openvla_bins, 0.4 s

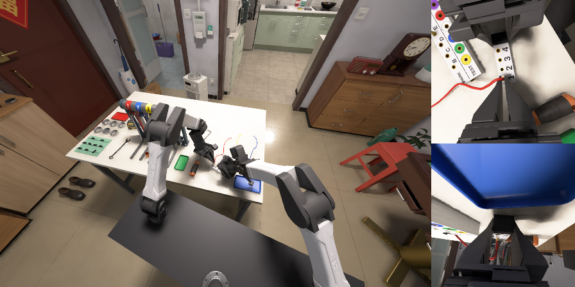R 52 164 800, -56 18 81, -55 65 -52, 30. L -12 98 797, 36 79 50, -63 60 -49, 5. Camera 740, 0 -63 -78

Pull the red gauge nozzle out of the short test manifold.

128 128 128 128 128 128 67 127 129 129 127 127 128 67
